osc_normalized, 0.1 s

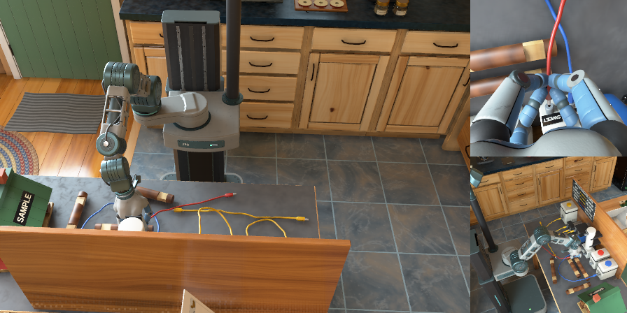R 553 -137 81, 13 18 -97, 78 59 22, 7, tips 0 -10 158, 10 0 158, 0 16 155, -15 0 155. Base. Camera 1458 170 1401, -68 0 -73, -1 100 1

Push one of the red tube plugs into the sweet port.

[0.029, -0.004, -0.024, -0.004, 0.071, 0.035, 1.00, 0.000, 0.000, 0.000, 0.000, 0.000, 0.000, 0.000, 0.000, 0.000, 0.000, 0.000, 0.000, 0.000, 0.000, 0.000]
